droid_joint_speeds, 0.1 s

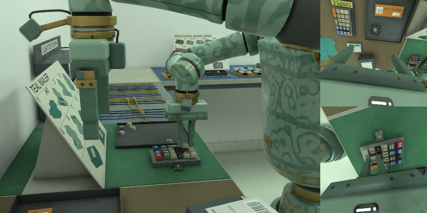R joints 82 14 -86 109 111 -116 36, 395 1 58, 1 1 -100, 99 11 1, 18. L joints 118 49 -97 70 142 -124 65, 575 385 257, 0 0 -100, 0 -100 0, 110. Torso joints 269. Base. Camera 495 866 408, -3 -96 -27, -100 3 0

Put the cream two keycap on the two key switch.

[-0.09, -0.01, -0.03, -0.01, -0.12, 0.04, -0.02, 0.88, 0.00, 0.00, 0.00, 0.00, 0.00, 0.00, 0.00, 0.00, 0.000, 0.000, 0.000, 0.00]
